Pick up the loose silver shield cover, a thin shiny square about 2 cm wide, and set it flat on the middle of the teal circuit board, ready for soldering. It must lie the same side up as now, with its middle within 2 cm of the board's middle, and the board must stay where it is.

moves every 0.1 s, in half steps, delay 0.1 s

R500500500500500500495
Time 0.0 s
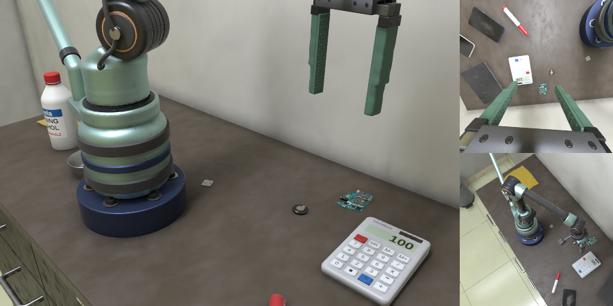C528 R532549367500600500444500583080

R494502506
R484508515500502500491
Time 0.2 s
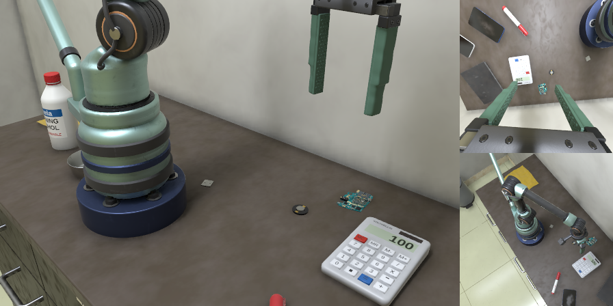C528 R531549367500600500444500583080

R471514529
R462520537500502500495
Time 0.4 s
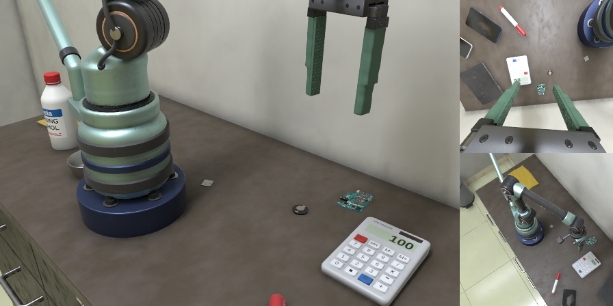C528 R530550369500600500445500583071

R455526544
R450532547500502500495
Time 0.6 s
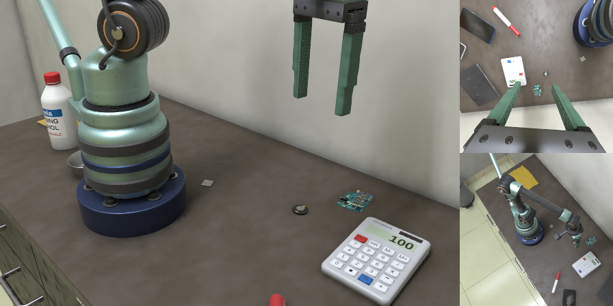C528 R525552374501600500446500584066

R449536550
R449538550501502502496
